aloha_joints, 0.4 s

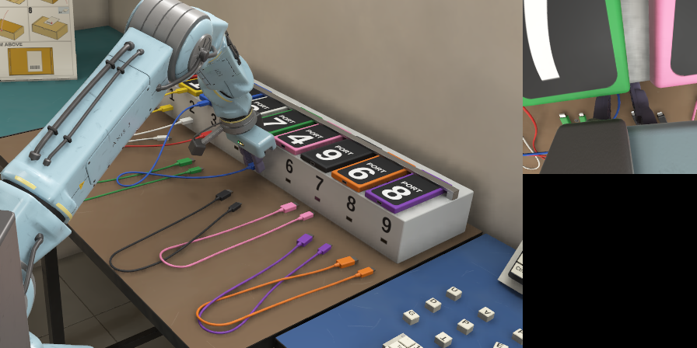R joints 35 54 19 74 -51 47 40, 675 -309 39, 22 -27 -94, -78 -63 0, 24. Torso joints 458. Base. Camera -579 -297 679, 88 -3 -47, 0 -100 6
[0.603, 0.949, 0.339, 1.293, -0.894, 0.826, 0.704, 0.33, 0.458, 0.000, 0.000, 0.000]

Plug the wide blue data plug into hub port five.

[0.612, 0.905, 0.338, 1.346, -0.886, 0.817, 0.715, 0.33, 0.459, 0.000, 0.000, 0.000]
